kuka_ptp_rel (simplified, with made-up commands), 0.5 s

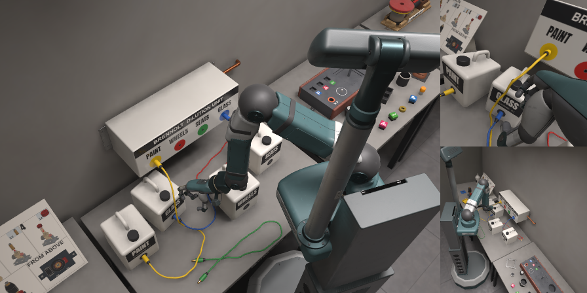R joints -62 53 126 -46 30, 268 446 191, -16 34 -93, 79 61 9, 35, tips 15 12 111, 15 81 112, 6 43 74. Torso joints 824. Base. Camera -454 564 1469, 58 -18 -79, -30 -95 0

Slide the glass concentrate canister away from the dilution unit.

PTP_REL {A1 -1.24, A2 0.00, A3 -1.32, A4 -2.31, A5 -19.74}
